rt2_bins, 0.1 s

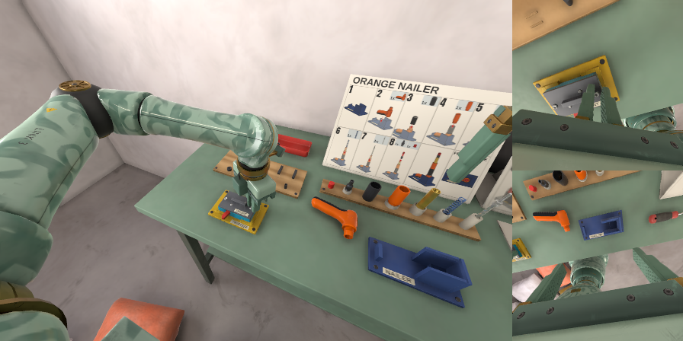R 469 -200 279, -1 -1 -100, 0 -100 1, 110. L 467 157 48, -1 1 -100, -57 -82 0, 12. Base. Head 24 43. Camera 200 33 448, 67 29 -69, 40 -92 0

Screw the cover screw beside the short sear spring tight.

0 128 128 128 128 128 128 0 128 129 128 128 128 166 228 128 128 128 128 128
